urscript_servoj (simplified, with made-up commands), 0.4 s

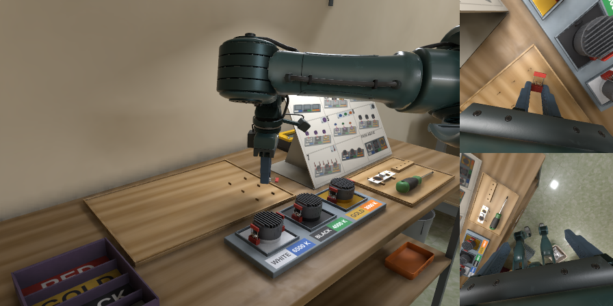R joints 118 36 -93 105 -65 97 -109, 399 -119 312, 0 0 -100, 0 -100 0, 110. L joints 61 98 -78 109 -91 72 94, 320 496 68, 1 -1 -100, -99 14 -2, 22. Torso joints 398. Base. Camera -494 521 447, 93 7 -37, 8 -100 1
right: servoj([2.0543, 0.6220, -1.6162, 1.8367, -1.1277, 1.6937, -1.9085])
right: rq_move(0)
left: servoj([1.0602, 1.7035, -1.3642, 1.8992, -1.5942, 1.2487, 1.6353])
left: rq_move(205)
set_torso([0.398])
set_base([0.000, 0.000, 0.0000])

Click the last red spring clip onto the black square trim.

right: servoj([2.0570, 0.6208, -1.6144, 1.8332, -1.1249, 1.6973, -1.9096])
left: servoj([1.0840, 1.7819, -1.4159, 1.8828, -1.5575, 1.2119, 0.9974])
left: rq_move(219)
set_torso([0.396])
set_base([0.000, 0.000, 0.0004])
